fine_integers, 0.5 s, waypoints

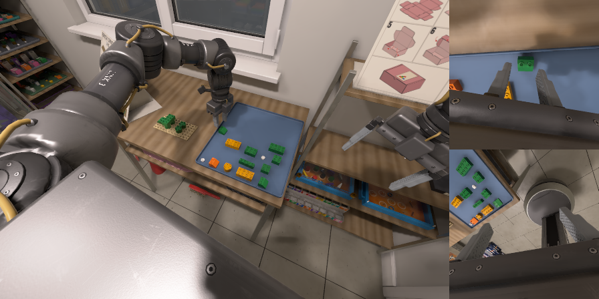R 468 -131 286, -5 21 -98, -32 -93 -18, 110. L 608 350 69, 0 0 -100, 98 -20 0, 41. Camera 115 37 621, 53 31 -79, 51 -86 0
46789,-13145,28587,-28982,4731,1233,11000,60798,34958,6946,-24344,-19803,-19,4147

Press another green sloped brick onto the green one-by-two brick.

46824,-13056,28615,-28985,4736,1228,11000,61129,34284,4869,-22126,-22325,20,4147
